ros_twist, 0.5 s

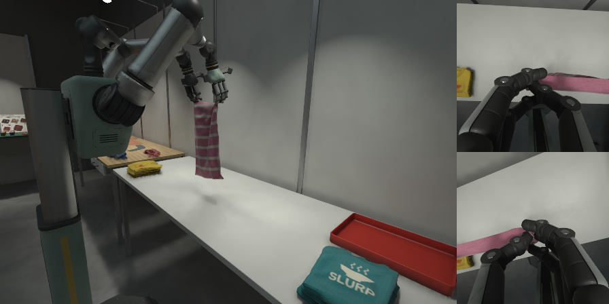R 571 -121 551, 34 0 -94, -22 -97 -8, 1, tips 0 -10 144, 23 -6 141, 0 9 148, -23 -3 144. L 579 104 550, 33 -1 -94, -4 -100 0, 0, tips 0 3 142, 23 10 141, 0 -12 149, -23 11 141. Base. Camera -149 -976 533, 66 72 -22, 74 -67 1

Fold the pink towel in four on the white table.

right_twist: {linear: {x: -0.001, y: 0.000, z: 0.000}, angular: {x: 0.00, y: 0.00, z: 0.00}}
right_gripper: {position: 0.000}
right_thumb: {thumb_x: 0.000, thumb_y: 0.000, thumb_z: 0.000}
right_index: {index_x: 0.000, index_y: 0.000, index_z: 0.000}
right_middle: {middle_x: 0.000, middle_y: 0.000, middle_z: 0.000}
right_ring: {ring_x: 0.000, ring_y: 0.000, ring_z: 0.000}
left_twist: {linear: {x: -0.001, y: 0.000, z: 0.000}, angular: {x: 0.00, y: 0.00, z: 0.00}}
left_gripper: {position: 0.000}
left_thumb: {thumb_x: 0.000, thumb_y: 0.000, thumb_z: 0.000}
left_index: {index_x: 0.000, index_y: 0.000, index_z: 0.000}
left_middle: {middle_x: 0.000, middle_y: 0.000, middle_z: 0.000}
left_ring: {ring_x: 0.000, ring_y: 0.000, ring_z: 0.000}
cmd_vel: {linear: {x: 0.000, y: 0.000}, angular: {z: 0.000}}
